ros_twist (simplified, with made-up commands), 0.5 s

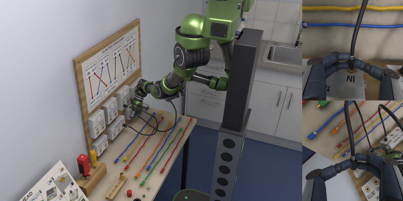R 344 -207 1033, 44 24 -87, 41 80 43, 7, tips 0 -10 126, 12 13 131, -12 14 132. L 533 -96 918, 19 -9 -98, 8 99 -7, 6, tips 0 10 126, 12 -13 131, -12 -14 132. Base. Camera -260 1354 2106, 36 -76 -54, -91 -42 -1

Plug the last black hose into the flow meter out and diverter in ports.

right_twist: {linear: {x: -0.003, y: -0.001, z: 0.001}, angular: {x: 0.00, y: 0.00, z: 0.00}}
right_gripper: {position: 0.000}
right_thumb: {thumb_x: 0.000, thumb_y: 0.000, thumb_z: 0.000}
right_index: {index_x: 0.000, index_y: 0.000, index_z: 0.000}
right_middle: {middle_x: 0.000, middle_y: 0.000, middle_z: 0.000}
left_twist: {linear: {x: 0.016, y: 0.000, z: 0.001}, angular: {x: 0.00, y: 0.00, z: 0.00}}
left_gripper: {position: 0.000}
left_thumb: {thumb_x: 0.000, thumb_y: 0.000, thumb_z: 0.000}
left_index: {index_x: 0.000, index_y: 0.000, index_z: 0.000}
left_middle: {middle_x: 0.000, middle_y: 0.000, middle_z: 0.000}
cmd_vel: {linear: {x: 0.000, y: 0.000}, angular: {z: 0.000}}
